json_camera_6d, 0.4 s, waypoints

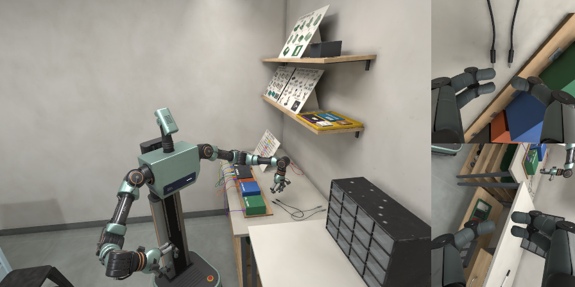R -165 459 891, 63 30 71, 35 -93 8, 21, tips 0 -20 129, 12 19 130, -12 18 131. L 423 341 1565, -11 92 37, -81 13 -57, 20, tips 0 19 129, 12 -18 130, -12 -18 131. Base. Camera 1800, -8 -93 -35
{"right": {"position": [-0.165, 0.459, 0.891], "rotation": [-0.690, -0.199, 0.696, 0.353, -0.932, 0.084], "gripper": 0.021, "thumb": [0.000, -0.020, 0.129], "index": [0.012, 0.019, 0.130], "middle": [-0.012, 0.018, 0.131]}, "left": {"position": [0.423, 0.341, 1.565], "rotation": [0.570, 0.362, -0.738, -0.815, 0.129, -0.565], "gripper": 0.020, "thumb": [0.000, 0.019, 0.129], "index": [0.012, -0.018, 0.130], "middle": [-0.012, -0.018, 0.131]}, "base": [0.000, 0.000, 0.000]}

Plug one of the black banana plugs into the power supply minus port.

{"right": {"position": [-0.165, 0.458, 0.892], "rotation": [-0.690, -0.199, 0.696, 0.353, -0.932, 0.084], "gripper": 0.021, "thumb": [0.000, -0.020, 0.129], "index": [0.012, 0.019, 0.131], "middle": [-0.012, 0.018, 0.131]}, "left": {"position": [0.445, 0.408, 1.586], "rotation": [0.563, 0.362, -0.743, -0.820, 0.132, -0.557], "gripper": 0.020, "thumb": [0.000, 0.019, 0.130], "index": [0.012, -0.018, 0.130], "middle": [-0.012, -0.018, 0.131]}, "base": [0.000, 0.000, 0.000]}
